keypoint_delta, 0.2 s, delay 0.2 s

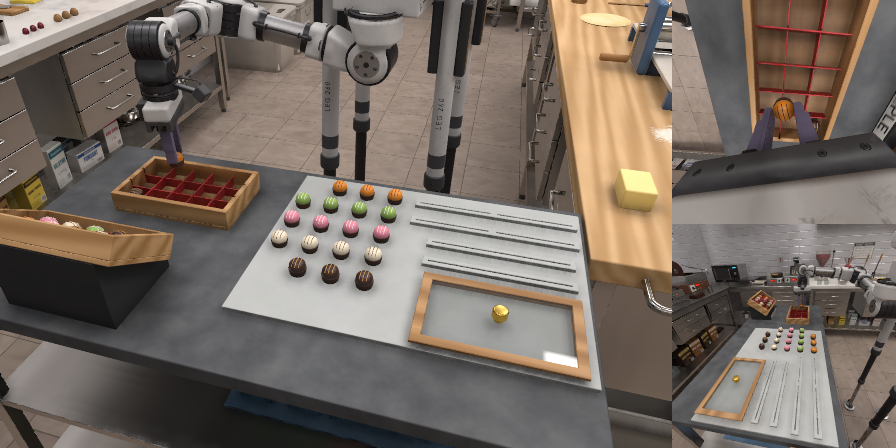R -325 507 940, 1 100 1, 2 1 -100, 28. Base. Camera 603, 0 59 81, 100 0 0

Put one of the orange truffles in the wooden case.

R436514498511500494485501507 B500500500
